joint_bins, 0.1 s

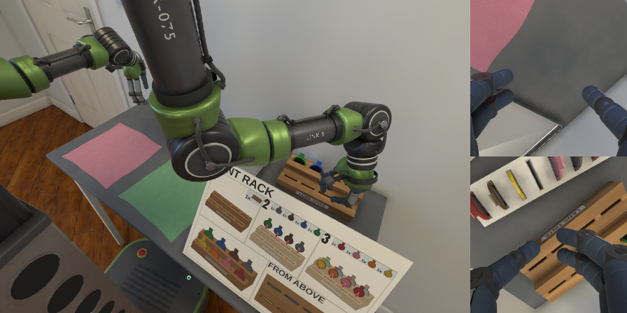R joints 46 2 89 -27 -87 -94, 346 -524 147, 15 15 -98, 64 74 21, 16, tips 0 -17 146, 12 16 146, -12 15 146. L joints -10 -13 103 -31 -50 -132, 474 197 168, 17 0 -99, 89 42 15, 69, tips 0 44 146, 12 -43 147, -12 -43 147. Torso joints 845. Base. Camera -113 -402 661, 65 23 -72, 40 -91 7

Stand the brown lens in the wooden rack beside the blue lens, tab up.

134 127 124 129 125 143 33 128 128 128 128 128 128 128 128 128 128 128 128 128 128 128 141 128 128 128 128 128 128 128 128 128 128 128 128 128
